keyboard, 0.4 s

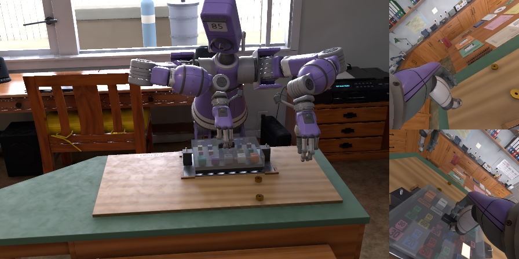R 101 688 1393, -1 100 -2, 8 -2 -100, 8, tips 16 35 124, 24 59 125, 7 58 125, -10 43 56. L 341 649 1226, 0 100 0, -12 0 99, 35, tips 15 -22 124, 23 -72 126, 7 -72 125, -10 -40 66. Base. Camera 1633, -1 41 91, 100 2 0

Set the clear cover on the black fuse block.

R> d2 r7 s1 z2 thumb -2 -23 9 index 2 12 4 middle 2 13 5
